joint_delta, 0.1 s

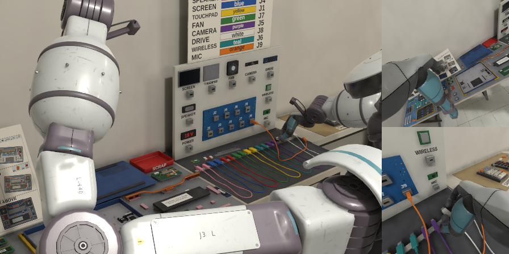R joints 112 59 -100 63 68 -29 86, 957 -611 17, 42 37 -83, 62 -78 -4, 14, tips 24 34 133, 26 82 135, 9 54 93. L joints 130 77 -55 110 86 -98 30, 609 461 482, 0 0 -100, -100 0 0, 119, tips 21 14 152, 30 -130 154, 6 -130 154. Torso joints 376. Base. Camera -397 959 887, 72 -58 -38, -63 -78 1

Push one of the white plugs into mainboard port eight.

R492495508476577524397500t500500500i500500500m500500500 B500500500
